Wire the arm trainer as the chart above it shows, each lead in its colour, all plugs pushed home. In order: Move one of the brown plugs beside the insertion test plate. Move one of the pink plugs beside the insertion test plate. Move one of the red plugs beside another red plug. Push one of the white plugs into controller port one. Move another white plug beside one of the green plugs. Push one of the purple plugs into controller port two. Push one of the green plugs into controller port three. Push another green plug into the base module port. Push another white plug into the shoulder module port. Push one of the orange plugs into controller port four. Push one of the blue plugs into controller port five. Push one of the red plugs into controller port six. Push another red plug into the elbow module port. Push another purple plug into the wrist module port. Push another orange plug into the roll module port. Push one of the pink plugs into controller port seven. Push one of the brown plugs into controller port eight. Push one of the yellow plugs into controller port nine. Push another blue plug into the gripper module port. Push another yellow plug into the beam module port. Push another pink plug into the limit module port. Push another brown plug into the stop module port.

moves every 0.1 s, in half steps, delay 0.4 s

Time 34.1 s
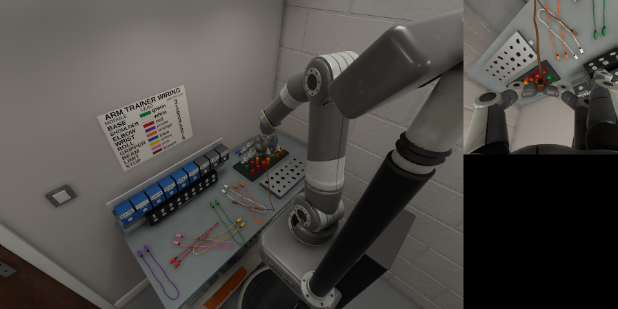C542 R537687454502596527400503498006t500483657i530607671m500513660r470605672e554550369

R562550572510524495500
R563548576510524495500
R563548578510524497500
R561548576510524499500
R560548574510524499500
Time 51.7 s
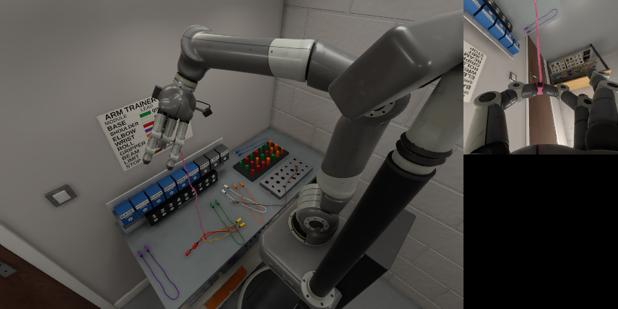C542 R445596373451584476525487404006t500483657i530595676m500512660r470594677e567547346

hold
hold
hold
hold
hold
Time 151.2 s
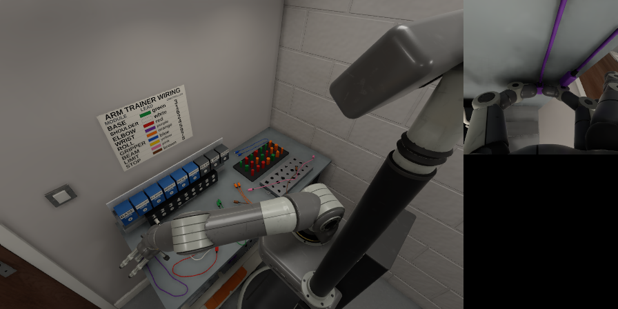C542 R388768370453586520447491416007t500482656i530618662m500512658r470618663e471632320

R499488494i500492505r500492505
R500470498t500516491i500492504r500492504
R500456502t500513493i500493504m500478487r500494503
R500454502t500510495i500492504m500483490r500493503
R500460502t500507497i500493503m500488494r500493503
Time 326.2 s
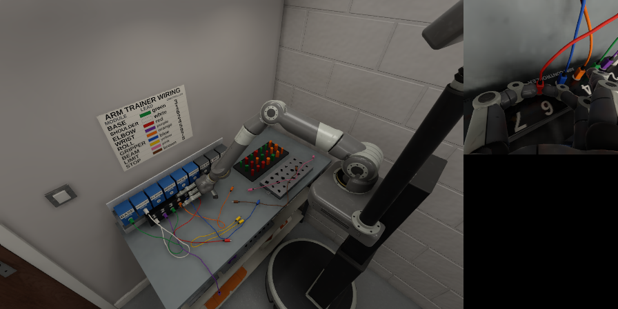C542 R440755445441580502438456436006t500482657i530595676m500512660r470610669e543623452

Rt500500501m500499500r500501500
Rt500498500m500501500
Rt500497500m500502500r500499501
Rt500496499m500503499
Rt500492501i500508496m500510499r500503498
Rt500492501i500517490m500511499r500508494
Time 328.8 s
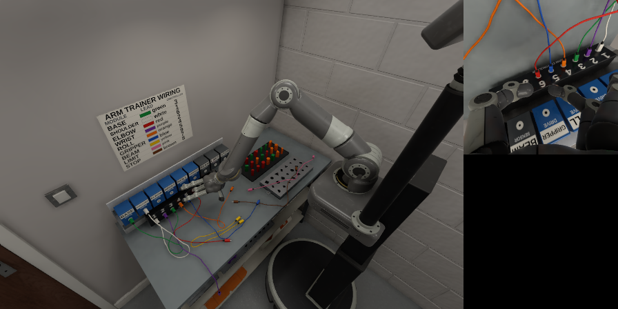C542 R458730431448582523419461456026t500475658i530624657m500524660r470625656e547594437

R522462459503538492500
R521466457503536492500
R521472455501536494500
R523478451501536494500
R523482449501538492500
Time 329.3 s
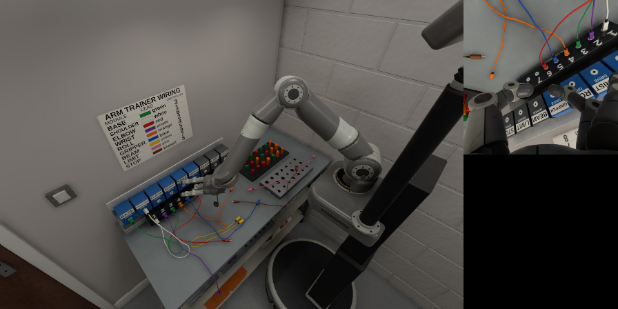C542 R464718422463584540407466486026t500475658i530624657m500524660r470625656e547584421

R522488447501538492500
R520494447499536492500
R521498449499536492500
R521504449499536492500
R521512449499536494500
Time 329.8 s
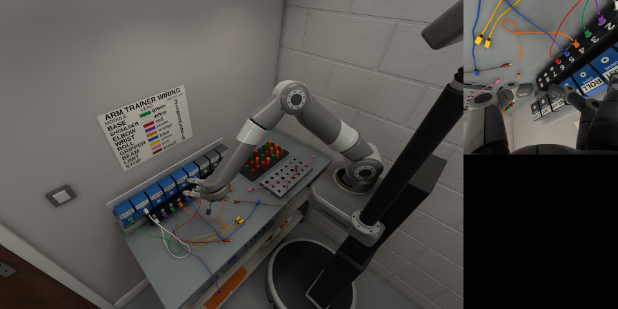C542 R471711410484585550406471519026t500475658i530624657m500524660r470625656e545583410

R519518450499536494500
R517526456497536494500e470546483
R516536462497536494500
R515546468497536494500
R511554475495534494500
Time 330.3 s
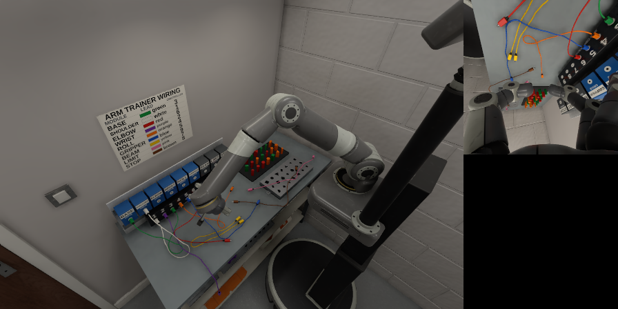C542 R477712396507586551417477550026t500475658i530624657m500524660r470625656e539590401

R508558483495534494500
R507560487496536496500
R507566489496536496500
R507570489494536497500
R507570489494534497500e482568520
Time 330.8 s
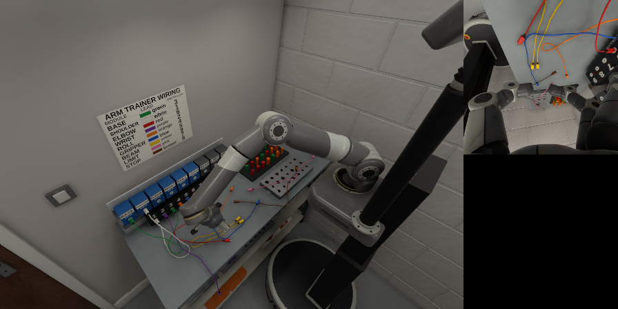C542 R482724386528586543437483576026t500475658i530624657m500524660r470625656e532604397

R507570489494532499500
R507564491496528498500
R505548491496520500500
R501528494498510500500
R500510498498504502500
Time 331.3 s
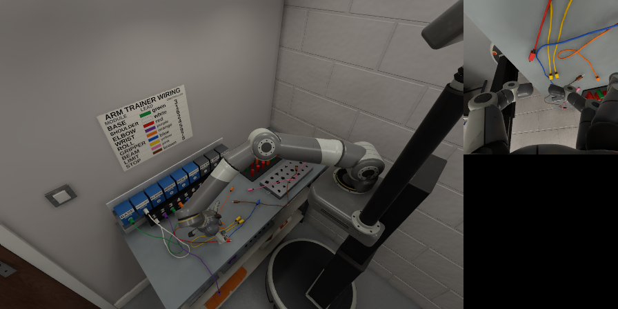C542 R484742383544586527466488593026t500475658i530624657m500524660r470625656e525622399

hold
hold
R510506503500504500500
R518514502500510500500
R530524503500516500500
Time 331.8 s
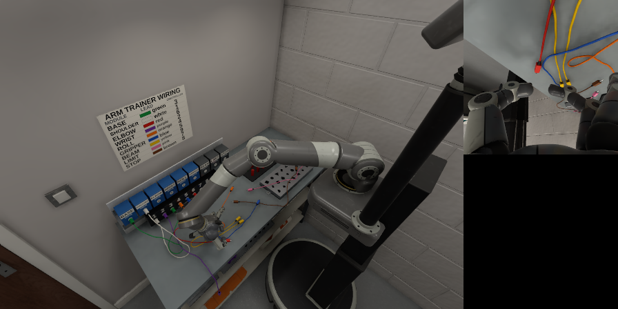C542 R485752381547586519479490597026t500475658i530624657m500524660r470625656e524632400

R539532504500522500500
R539538504498522500500
R531542505498518500500
R518540502e500526518
R506534499500504500500
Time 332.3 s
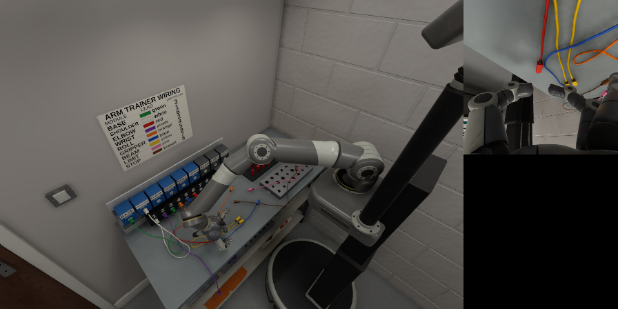C542 R490756381549586514488490599026t500475658i530624657m500524660r470625656e524632404

R490522499
R480514500
R474506499
R470502499
R470502501
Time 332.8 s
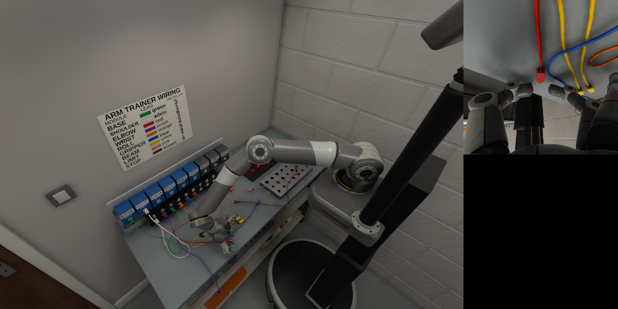C542 R495766381550586508499491600026t500475658i530624657m500524660r470625656e524637409

R478502500
R486500502t500499501
hold
hold
hold
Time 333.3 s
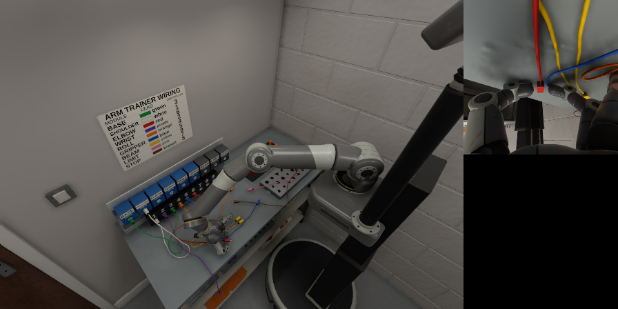C542 R487767381550586508499491600025t500475657i530624657m500524660r470625656e523644405

R504508502t500504501m500495500
R505514506
Rt500504501m500495500
R505512508m500495500
Rm500495500
Rt500501502m500495500
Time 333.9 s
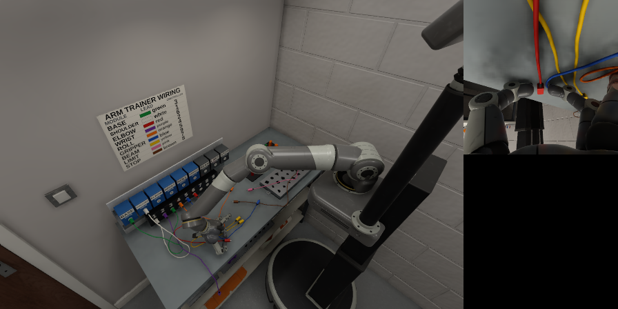C542 R486767381550586508499491600021t500477657i530624657m500522660r470625656e523645404

Rt500502502m500494500
Rt500502502m500494500
Rt500501500i500499501m500494496r500499501
Rt500509496i500494505m500483489r500495505
Rt500515492i500493506m500474481r500493506
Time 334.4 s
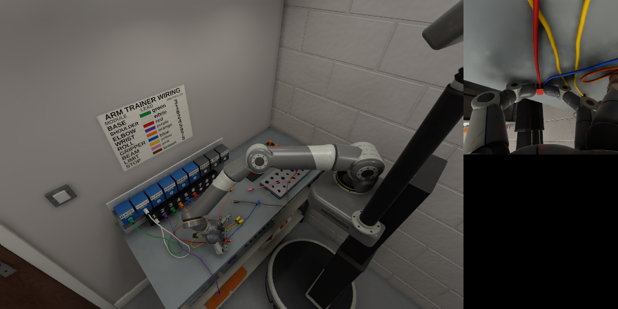C542 R487767381549587508499492600011t500480656i530624657m500515661r470625656e523645404

Rt500517492i500493506m500472480r500493506
Ri500492506r500492506
Rm500472481r500492506
Ri500492506r500492506
R502508502r500492505
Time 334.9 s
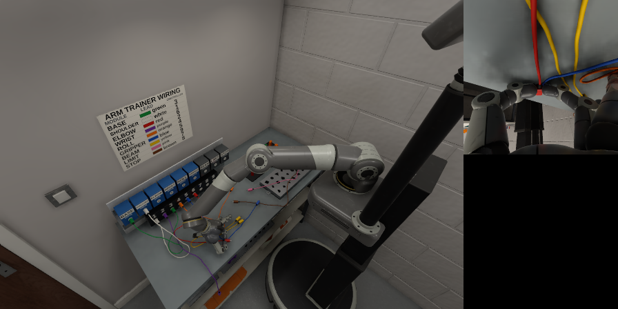C542 R487768382549587508499491600007t500482655i530623658m500512660r470619661e523645404

R502500502i500492506m500472480r500492505
R504486502t500517491r500493504
R504470500i500492506m500471480r500493504
R502456500i500492505
R500454500t500514493i500492505m500475484r500495502
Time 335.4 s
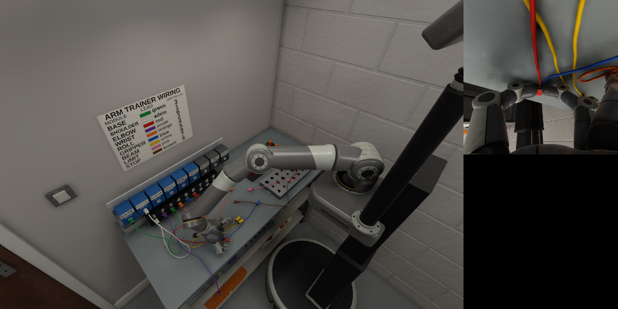C542 R487767382549587509499490599006t500482656i530620661m500512660r470607670e523645404

R500460500t500511495i500492505m500479488r500494503
R500476500t500508497i500492505m500485491r500494503
Ri500492505
Ri500491504r500499500
Ri500492504
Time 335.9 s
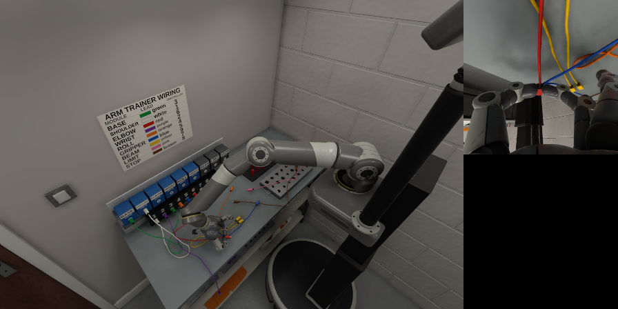C542 R487758382550586509499491600006t500482656i530608669m500512660r470598675e524637406

R500502500
R500512500
R500524500
R502534500e498530500
R502538500e498534498
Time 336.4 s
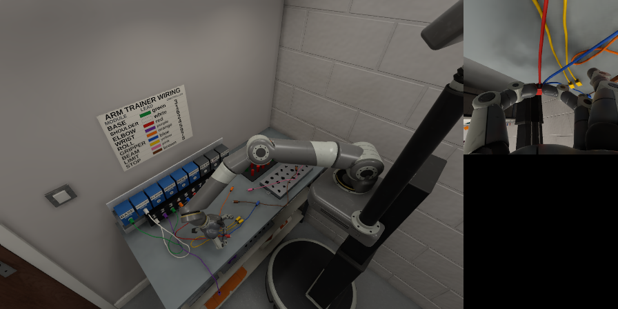C542 R487756382550586508499491600007t500482657i530595676m500512661r470594677e524635406

R500536502e498534498
R500530502t500510496m500483490
R499528506t500511495i500498501m500480488
Rt500513494m500478486
Rt500515492m500475483
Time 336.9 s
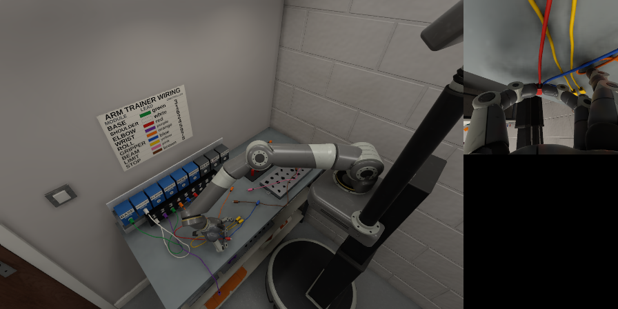C542 R487763382550586509500490599007t500482657i530596676m500512661r470594677e523641405

Rt500516491m500472480
R501514508t500516491i500496502
Rt500511494i500503498m500480486r500508496
Rt500500499i500513493m500497495r500519490
Rt500493502i500520487m500510499r500522487
